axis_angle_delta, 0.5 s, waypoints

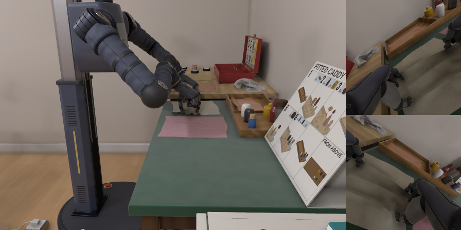R 395 20 764, 0 13 -99, 100 2 0, 31, tips 15 16 124, 16 80 125, 6 44 74, -10 40 66, -21 39 59. L 392 199 764, 1 -12 -99, -100 -2 0, 31, tips 15 -15 124, 15 -79 125, 7 -43 75, -10 -40 66, -21 -39 59. Base. Camera 453 -1313 1150, -10 95 -29, 100 9 -3

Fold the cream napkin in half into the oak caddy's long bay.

right position: -0.1 0.0 0.3; rotation: -0.41 -0.91 0.06 0.6; gripper: 3.6; thumb: 0.1 -0.5 0.0; index: -0.1 0.2 0.0; middle: 0.0 0.0 0.0; ring: 0.0 0.0 0.1; little: 0.0 0.0 0.0
left position: 0.1 0.0 0.5; rotation: -0.24 0.97 -0.01 0.8; gripper: 3.4; thumb: 0.0 0.3 0.0; index: 0.1 -0.1 0.0; middle: 0.0 0.0 0.0; ring: 0.0 0.0 0.0; little: 0.0 0.0 -0.1
base: 0.0 0.0 0.0
